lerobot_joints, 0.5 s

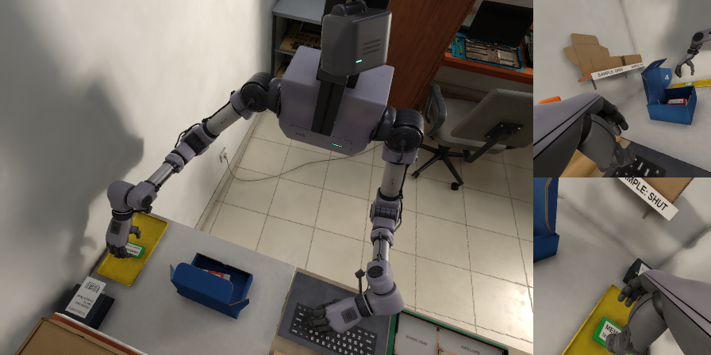R joints 14 42 88 45 -66 -5, 539 -522 914, -1 1 -100, 100 6 -1, 54, tips 15 12 124, 24 82 125, 5 82 125, -14 82 122, -35 82 109. L joints 9 12 109 62 -71 -24, 523 152 944, 10 -54 -84, -74 52 -43, 29, tips 15 -25 125, 22 -69 126, 5 -69 126, -13 -69 122, -33 -70 109. Torso joints 488. Base. Camera 708 43 1921, -51 -18 -84, -35 94 1
{"right_j1.pos": 14.0, "right_j2.pos": 42.1, "right_j3.pos": 87.8, "right_j4.pos": 45.2, "right_j5.pos": -65.8, "right_j6.pos": -5.0, "right_grip.pos": 57, "right_thumb_x.pos": 15.0, "right_thumb_y.pos": 12.5, "right_thumb_z.pos": 124.1, "right_index_x.pos": 23.7, "right_index_y.pos": 81.8, "right_index_z.pos": 125.3, "right_middle_x.pos": 5.0, "right_middle_y.pos": 81.9, "right_middle_z.pos": 125.4, "right_ring_x.pos": -13.9, "right_ring_y.pos": 82.2, "right_ring_z.pos": 122.1, "right_little_x.pos": -35.4, "right_little_y.pos": 81.8, "right_little_z.pos": 109.1, "left_j1.pos": 9.2, "left_j2.pos": 12.3, "left_j3.pos": 108.6, "left_j4.pos": 61.6, "left_j5.pos": -71.0, "left_j6.pos": -24.2, "left_grip.pos": 30, "left_thumb_x.pos": 15.1, "left_thumb_y.pos": -24.8, "left_thumb_z.pos": 124.7, "left_index_x.pos": 22.4, "left_index_y.pos": -69.0, "left_index_z.pos": 125.8, "left_middle_x.pos": 5.0, "left_middle_y.pos": -68.5, "left_middle_z.pos": 125.5, "left_ring_x.pos": -12.7, "left_ring_y.pos": -68.9, "left_ring_z.pos": 121.7, "left_little_x.pos": -32.8, "left_little_y.pos": -69.6, "left_little_z.pos": 109.2, "t1.pos": 487.6, "forward.pos": 0.0, "left.pos": 0.0, "turn_left.pos": 0.0}

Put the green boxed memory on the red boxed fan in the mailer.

{"right_j1.pos": 16.8, "right_j2.pos": 42.8, "right_j3.pos": 78.6, "right_j4.pos": 48.0, "right_j5.pos": -61.9, "right_j6.pos": -11.6, "right_grip.pos": 57, "right_thumb_x.pos": 15.1, "right_thumb_y.pos": 12.2, "right_thumb_z.pos": 124.1, "right_index_x.pos": 23.6, "right_index_y.pos": 82.3, "right_index_z.pos": 125.3, "right_middle_x.pos": 5.0, "right_middle_y.pos": 81.8, "right_middle_z.pos": 125.4, "right_ring_x.pos": -14.2, "right_ring_y.pos": 82.0, "right_ring_z.pos": 122.1, "right_little_x.pos": -35.3, "right_little_y.pos": 81.9, "right_little_z.pos": 109.1, "left_j1.pos": 9.2, "left_j2.pos": 12.3, "left_j3.pos": 108.6, "left_j4.pos": 61.6, "left_j5.pos": -71.1, "left_j6.pos": -24.2, "left_grip.pos": 30, "left_thumb_x.pos": 15.2, "left_thumb_y.pos": -25.6, "left_thumb_z.pos": 124.4, "left_index_x.pos": 22.8, "left_index_y.pos": -68.3, "left_index_z.pos": 125.3, "left_middle_x.pos": 5.0, "left_middle_y.pos": -68.5, "left_middle_z.pos": 125.6, "left_ring_x.pos": -13.2, "left_ring_y.pos": -69.4, "left_ring_z.pos": 121.8, "left_little_x.pos": -33.0, "left_little_y.pos": -69.4, "left_little_z.pos": 109.1, "t1.pos": 487.6, "forward.pos": -0.1, "left.pos": -0.1, "turn_left.pos": 0.0}
